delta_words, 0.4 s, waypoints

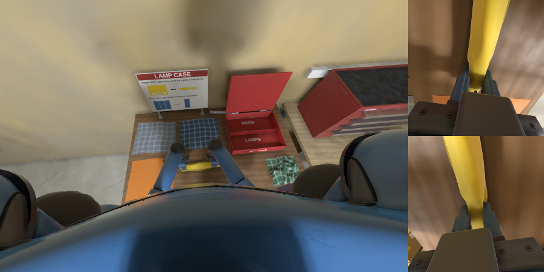R 66 889 249, 2 99 -16, -10 16 98, 25. L -132 889 231, 3 99 -16, 10 -16 -98, 25. Base. Head -6 63. Camera 920, 0 89 46, 100 0 0

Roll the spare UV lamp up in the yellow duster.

R near 1 tipaway 14 tipleft 2 close 8 L right 0 tipaway 14 ccw 1 tipleft 1 close 8 B500500500
